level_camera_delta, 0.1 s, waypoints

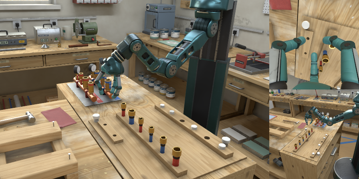R -99 442 1066, -14 99 -5, 97 15 18, 50, tips 0 -33 152, 29 17 152, -29 17 153. Base. Camera 594, 1 37 93, 100 -3 0

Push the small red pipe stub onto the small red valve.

R521501477499492499500t500500500i500500500m500500499 B500500500
